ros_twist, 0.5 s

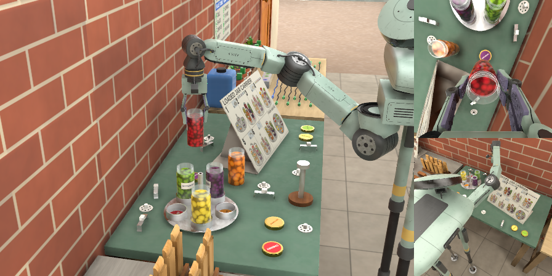R 822 -3 227, 0 0 -100, 97 25 0, 56. Base. Camera 416 1539 848, 21 -89 -40, -97 -23 -1

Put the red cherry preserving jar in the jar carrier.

twist: {linear: {x: -0.052, y: 0.218, z: 0.060}, angular: {x: 0.00, y: 0.00, z: -0.04}}
gripper: {position: 0.047}
cmd_vel: {linear: {x: 0.000, y: 0.000}, angular: {z: 0.000}}
